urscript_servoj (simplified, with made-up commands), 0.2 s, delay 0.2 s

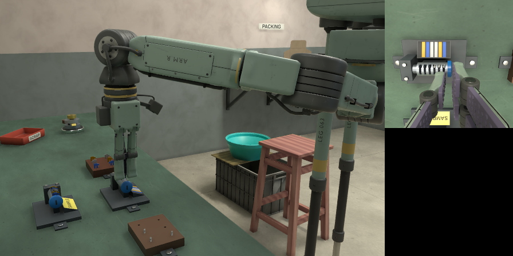R joints -9 102 85 73 80 98 134, 761 -286 895, 1 0 -100, 32 95 0, 8. Torso joints 583. Camera 1151 274 1158, -71 -66 -25, -68 73 0
servoj([-0.1639, 1.7874, 1.4800, 1.2801, 1.3999, 1.7118, 2.3311])
rq_move(238)
set_torso([0.583])

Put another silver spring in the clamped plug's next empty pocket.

servoj([-0.2730, 1.7818, 1.4723, 1.2448, 1.4004, 1.7284, 2.4728])
rq_move(236)
